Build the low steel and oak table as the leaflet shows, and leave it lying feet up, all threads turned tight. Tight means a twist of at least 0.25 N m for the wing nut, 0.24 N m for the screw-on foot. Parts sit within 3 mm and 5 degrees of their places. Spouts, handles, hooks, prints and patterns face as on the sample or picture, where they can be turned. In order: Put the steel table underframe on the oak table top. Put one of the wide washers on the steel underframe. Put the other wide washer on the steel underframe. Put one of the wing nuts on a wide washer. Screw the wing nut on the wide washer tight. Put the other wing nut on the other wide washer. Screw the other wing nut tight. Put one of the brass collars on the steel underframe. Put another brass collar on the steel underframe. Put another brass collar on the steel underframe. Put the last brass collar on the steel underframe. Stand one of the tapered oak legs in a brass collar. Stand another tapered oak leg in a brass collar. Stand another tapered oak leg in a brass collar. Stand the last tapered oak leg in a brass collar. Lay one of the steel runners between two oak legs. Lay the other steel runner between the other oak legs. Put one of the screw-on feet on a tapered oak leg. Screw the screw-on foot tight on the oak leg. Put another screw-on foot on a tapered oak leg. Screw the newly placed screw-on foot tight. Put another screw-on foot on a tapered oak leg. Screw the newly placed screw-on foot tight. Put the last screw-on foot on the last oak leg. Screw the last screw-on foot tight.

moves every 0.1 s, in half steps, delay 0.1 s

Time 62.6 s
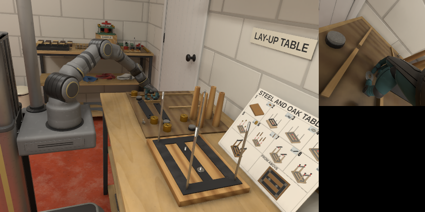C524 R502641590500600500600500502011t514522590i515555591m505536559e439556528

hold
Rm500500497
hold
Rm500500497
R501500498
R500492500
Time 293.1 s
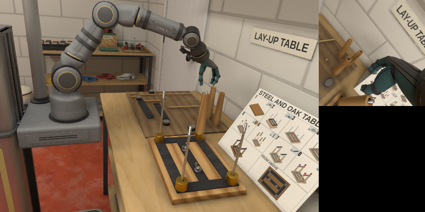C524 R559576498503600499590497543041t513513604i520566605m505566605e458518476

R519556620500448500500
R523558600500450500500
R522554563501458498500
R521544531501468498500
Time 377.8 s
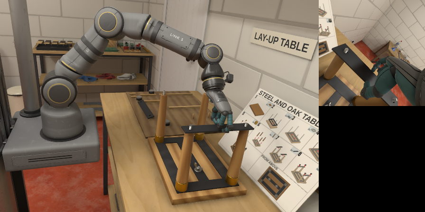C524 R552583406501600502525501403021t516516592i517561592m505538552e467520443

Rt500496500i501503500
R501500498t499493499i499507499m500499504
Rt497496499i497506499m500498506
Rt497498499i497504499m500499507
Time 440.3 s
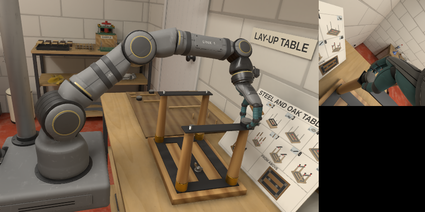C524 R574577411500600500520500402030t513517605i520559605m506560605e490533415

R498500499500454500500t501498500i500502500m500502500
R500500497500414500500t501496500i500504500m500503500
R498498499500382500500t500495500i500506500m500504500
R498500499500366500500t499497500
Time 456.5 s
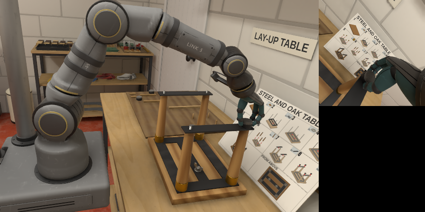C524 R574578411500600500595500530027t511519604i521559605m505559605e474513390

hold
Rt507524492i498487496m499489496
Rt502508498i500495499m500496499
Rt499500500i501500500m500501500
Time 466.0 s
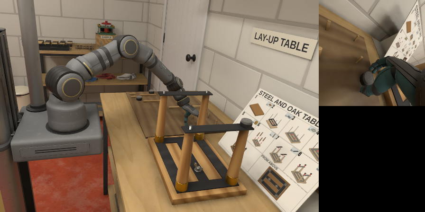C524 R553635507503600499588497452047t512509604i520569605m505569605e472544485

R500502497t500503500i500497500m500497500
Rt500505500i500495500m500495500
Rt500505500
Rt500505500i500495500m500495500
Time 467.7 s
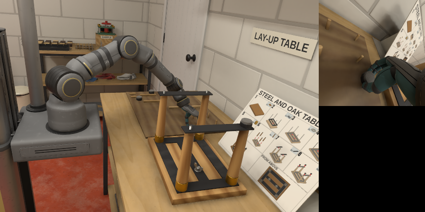C524 R553636507503600499588497452028t513518604i520559605m505559605e472544485

R500460500
R498436506500488500500
R494418510500476500500
R492398501500462500500
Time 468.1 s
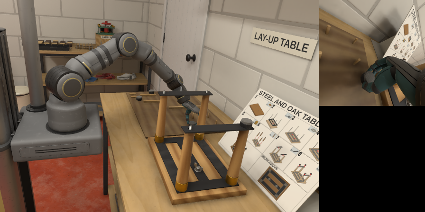C524 R552628508503600499590497456028t513518604i520559605m505559605e470539483

R490382487500454500500
R493372471502450501500
R494366461500448500500
R496364455500448500500
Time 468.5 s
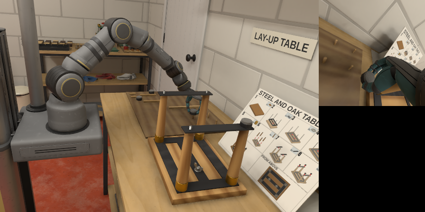C524 R551609505503600500598497480028t513518604i520559605m505559605e465525473

R496362452500448500500
R494364451500448500500
R496366449500446500500
R497372451500446500500
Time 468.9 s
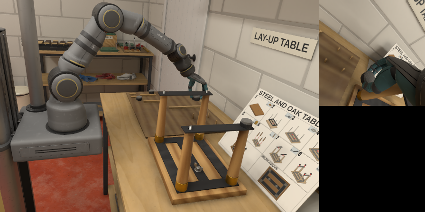C524 R550588498503600501600497508028t513518604i520559605m505559605e458515458

R499380452500446500500
R502390454498446499500
R505402454498446499500
R508418457500448500500
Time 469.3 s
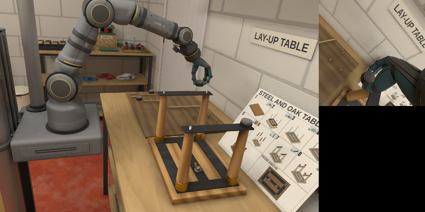C524 R550571490503600501593497536028t513518604i520559605m505559605e454511449

R509434458500448500500
R512452461500448500500
R517470462500446500500e536520457
R521494463500448500500
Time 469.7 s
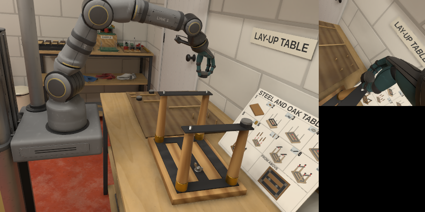C524 R552562484502600502580497560028t513518604i520559605m505559605e457513443

R524516465500450500500
R523530472503456500500
R521534478500464500500
R514526486
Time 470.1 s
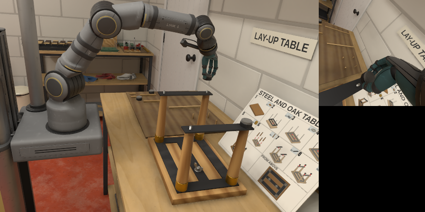C524 R555565480502600503562497578028t513518604i520559605m505559605e465518437

R508516494500488500500
R503506497
hold
hold
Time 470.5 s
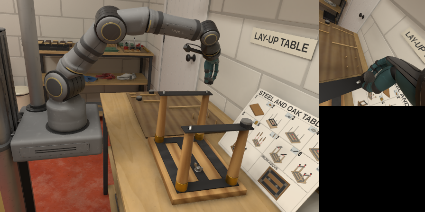C524 R556567479502600503558497581028t513518604i520559605m505559605e467519436

Rt501520495m501491498
hold
hold
R502510501
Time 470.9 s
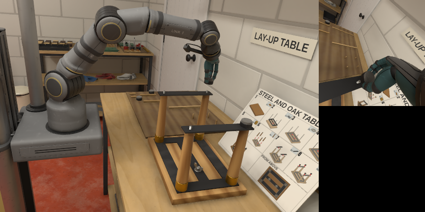C524 R556567479502600503558497581028t512518604i521559605m506560605e467519436

R502522501
R500534503
R500536503
R500534503
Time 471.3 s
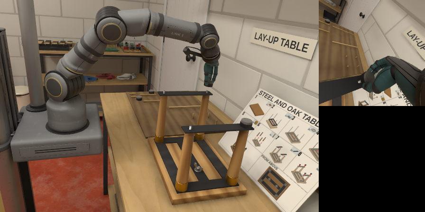C524 R556571479502600503558497581028t512518604i521559605m506560605e467520436

R502528501
R500524500
R501520498
hold
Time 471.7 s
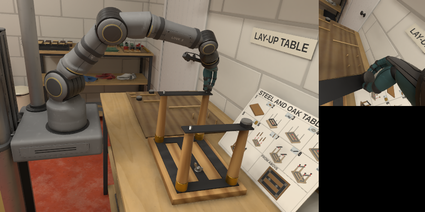C524 R557575479502600503558497581028t512518604i521559605m506560605e468520435

R500508500
hold
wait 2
R503502500500516503500t502518495i498491498
R503502500500536503500t502517496i498492498m499492497
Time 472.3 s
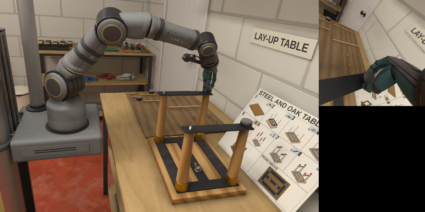C524 R556576479502600503558497581028t512518604i521558605m506559605e468520435

R502504501499574502500t503516496
R501504498497608503500t503516496i499493498m499493497
R501504498499630502500
R501502498500638500500t503519495i499492498
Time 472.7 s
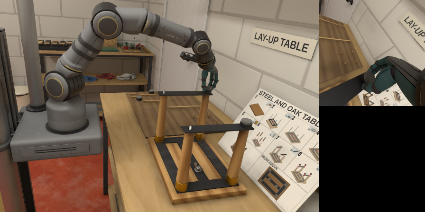C524 R556576479500600501585499553028t512518604i520558605m505559605e461514444

R501502498500642497500t503522494i498490498m500490497
R501502498498648499500t503524492i498488497m500489496
R503502497498654499500t503525492i498487497m500488496
R503502497497660497500
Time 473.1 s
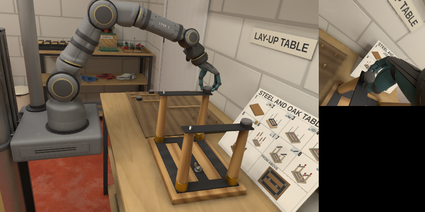C524 R556576479499600501598501480028t512519604i520559605m506559604e459515458

R503500497497656497500t503524493
R501502498497646497500t503524493i498489497m499489497
R501502498497628500500t502517496i499493498m499493498
R500502500497588500500t501505499i500498500m500498500
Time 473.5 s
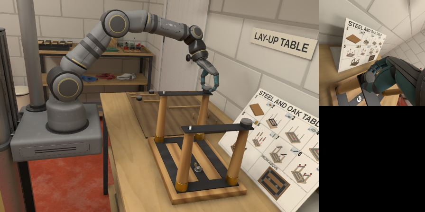C524 R557576479500600501553501415028t512518604i520558605m506559604e470528470

R500502500499544502500t501500500i500501500m501501500
R497502500500506500500t502499500i500502500m501501500
R498502499500478500500t502499500i500503500m500502500
R500502500500438500500t501498500i500503500m500502500
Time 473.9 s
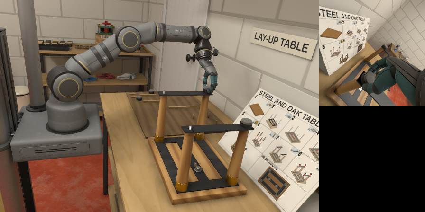C524 R557576479500600500530500405032t512516604i520560605m506561605e474533472

R501500498500400500500t501495500i500505500m500505500
R498498499500374500500t500496500m500505500
R496498499500360500500m499503500
R496498499501356498500t500499500i500502500
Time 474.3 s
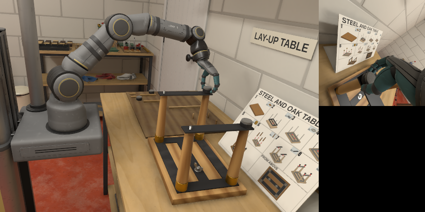C524 R557577479499600500573501431040t513512604i520564605m506565605e463519464

R497500500501356498500t500501500
R498498499501358498500
R501498498501360498500e506494409
R504496498501360498500
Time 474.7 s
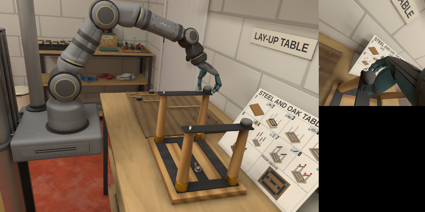C524 R556577479498600499600502502041t513513604i520566605m505566605e458513452

R505494497503358497500
R505492497505356497500
R504492498507354498500t500503500i500497500m500498500
R504492498507354501500t500505500i500495500m500496500
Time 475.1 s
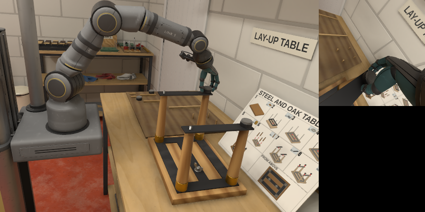C524 R556577479499600497571503570040t513513604i520566605m505566605e467519438

R503494497507360501500t500505500m500496500
R502498494504398501500t500499500i500495500m500496500
R501502496504450501500t500499500i500496500m500496500
R500502497502522501500t499501500i500501500m500501500
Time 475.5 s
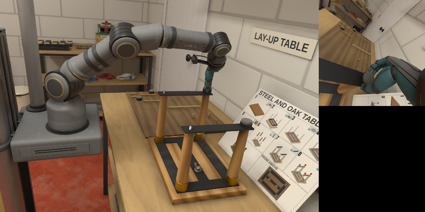C524 R557576479501600499511500599034t514514605i520560605m505561605e481534437

R498502499502582501500t500513498i499496499m500497499
R498500496500624500500t501520496i499493498m500494498
R497502497500642500500
R498502499500650500500t504520495i499490498m500493498
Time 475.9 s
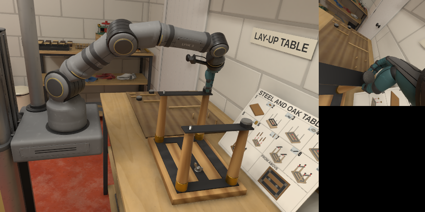C524 R557577479500600499548501588029t511517604i520559605m505559604e469521437

R498502499500650500500t505523493i498489497m500492497
R498500499501648498500t506525492i498487497m500490497
R500500500503646497500t506529490i498485496m500488496
R500498500501648496500t506528490
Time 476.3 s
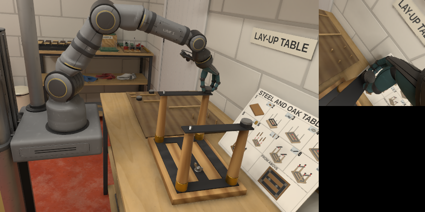C524 R556577479498600499596502527028t511519604i520560605m505559604e459513450

R502498501498650496500t506526491
R504498501498652496500t506524492i497486496m500489496
R504498501495652496500t506522494i497487497m499490497
R504498501495646496500t505520494i498489497m500492497
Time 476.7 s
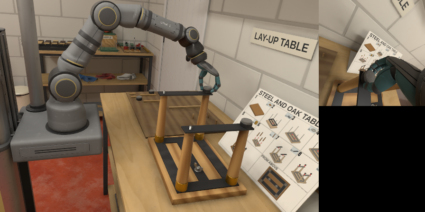C524 R556577479498600501587502450028t511519604i521559605m505559604e462518463

R504498501497640497500t505518495i498491498m500494498
R502498501497610497500t502509498i499496499m500497499
Rt501501500i500501500m500501500
R500500503497526500500t501500500i501502500
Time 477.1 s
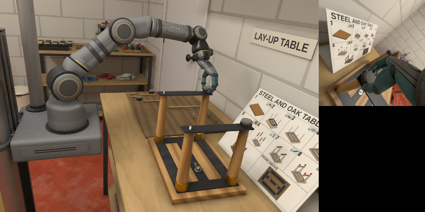C524 R557577479500600501535501406029t510517604i520559605m505559604e474533472

R499500502500496500500t502499500i501502500m500502500
R500500500500458500500t502499500i500503500m500502500
R501498498500418500500t501497500i500504500m500503500
R500498500500384500500t502494500i500505500m501505500
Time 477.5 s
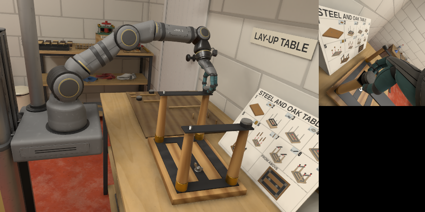C524 R557577479500600500539500408034t511515604i521562605m505562604e470528471

R498498499500366500500t501496500i500503500
R497500500500358500500t501498500m501502500
R497500500500356500500t501501500m500500501
R497500500501356498500
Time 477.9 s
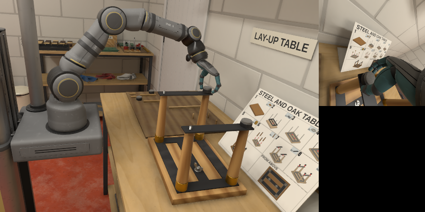C524 R557577479498600500589501455042t512511604i520565605m506566604e459516460

R498498499501358498500
R503496497503360497500t500501500e516502406
R505496497503358497500
R505494497504356495500m500501500
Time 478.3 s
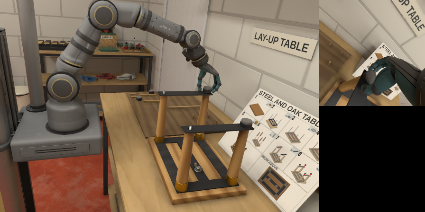C524 R556578479498600498595503530040t513512604i520565605m505565605e460514446

R504492498505354497500
R504492498507354498500t500505500i500495500m500495500
R504492498507354501500
R502498494504378501500
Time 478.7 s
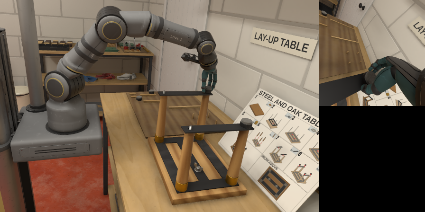C524 R556577480500600498547502588037t513514604i520563605m505564605e473526436

R501500493504420501500t500499500i500496500m500495500
Rt499503499i499500500m500499499
Rt500513498i499496499m500495498
R498502499500494503500t501523494i498491498m500491496
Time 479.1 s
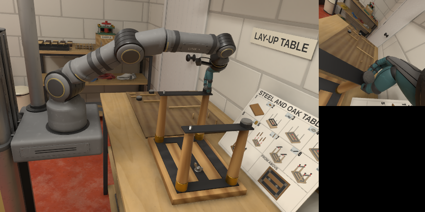C524 R557577479501600500505500600032t513516604i520561605m505560605e482536437

Ri499489498m500490497
Rt502522494i499488497m499488496
R500500500500500500500t503524493i499486497m499487496
R498500499500502500500t504529490i498484496m499485495
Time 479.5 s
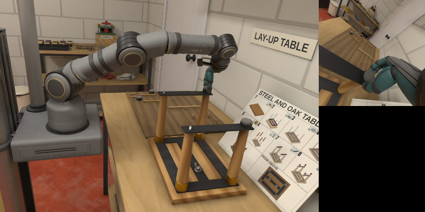C524 R557577479500600500503500600028t512518604i520559605m505558604e482537438

R498500499500504500500t504529490i498485496m500486495
R498500499500528500500t504527491i498487496m500488495
R500500500500570500500t504524493i499488497m500489496
R498500499500610500500t503521494i499490497m500490497
